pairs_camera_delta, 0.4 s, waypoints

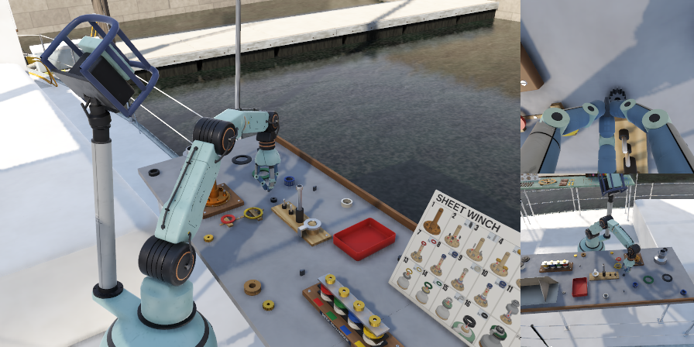R 32 48 1724, 4 95 32, 98 3 -21, 4, tips 0 -10 147, 8 6 147, -9 5 146. Base. Camera 941, -5 -87 -49

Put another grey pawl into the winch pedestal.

position x=-106 y=-20 z=+36 rotation rx=-2.8 ry=-22.9 rz=-5.5 grip=-4 thumb thumb_x=+0 thumb_y=+8 thumb_z=-4 index index_x=-8 index_y=-9 index_z=-5 middle middle_x=+6 middle_y=-4 middle_z=-4 | base forward=+0 left=+0 turn_left=+0.0
